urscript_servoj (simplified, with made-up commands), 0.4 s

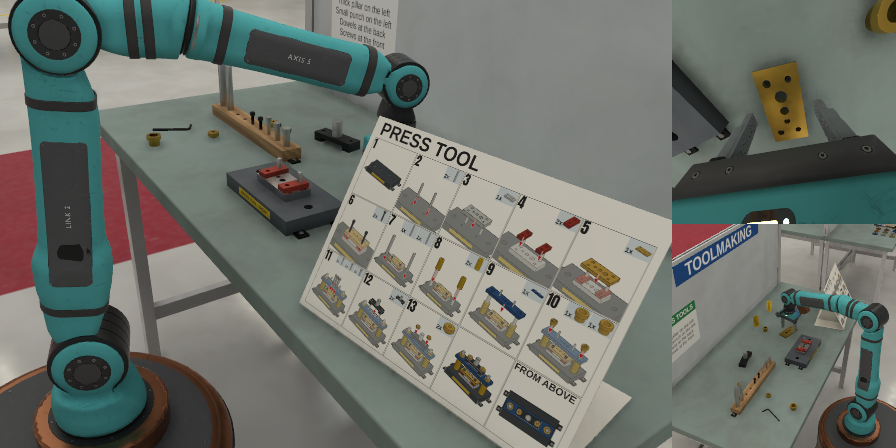R joints 42 0 106 0 74 87, 500 -392 905, 0 0 -100, 78 -62 0, 80. Base. Camera -460 -871 1418, 74 47 -48, 54 -84 3
servoj([0.7309, 0.0008, 1.8427, 0.0044, 1.2948, 1.5099])
rq_move(70)
set_base([0.000, 0.000, 0.0000])

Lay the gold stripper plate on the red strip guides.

servoj([0.7282, 0.0047, 1.8510, -0.0045, 1.2838, 1.5237])
set_base([0.000, 0.000, -0.0001])
